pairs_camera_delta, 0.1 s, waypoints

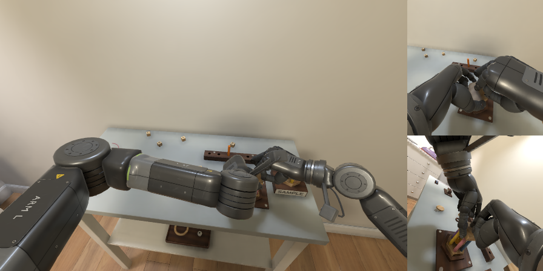R 145 110 529, -48 42 77, -69 -72 -4, 0, tips 21 44 80, 17 47 124, 6 44 74, -9 33 67, -22 38 60. L 139 120 538, 55 46 70, 38 60 -70, 35, tips 17 -10 125, 15 -76 126, 6 -45 63, -10 -43 56, -22 -42 51. Base. Head 8 31. Camera 525, -2 -77 -64

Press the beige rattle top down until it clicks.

R: position x=+1 y=+0 z=+0 rotation rx=+0.0 ry=+0.6 rz=-0.5 thumb thumb_x=+0 thumb_y=+0 thumb_z=+0 index index_x=+0 index_y=+0 index_z=+0 middle middle_x=+0 middle_y=+0 middle_z=+1 ring ring_x=-1 ring_y=+0 ring_z=+0 little little_x=+0 little_y=+0 little_z=+0 | L: position x=+0 y=+0 z=+1 rotation rx=+0.1 ry=+0.4 rz=+0.3 grip=-15 thumb thumb_x=-1 thumb_y=-13 thumb_z=-1 index index_x=+1 index_y=+12 index_z=-2 middle middle_x=+0 middle_y=+0 middle_z=+0 ring ring_x=+0 ring_y=+0 ring_z=+0 little little_x=+1 little_y=+1 little_z=+0 | base forward=+0 left=+0 turn_left=+0.0 | head pan=-0.7 tilt=-0.6
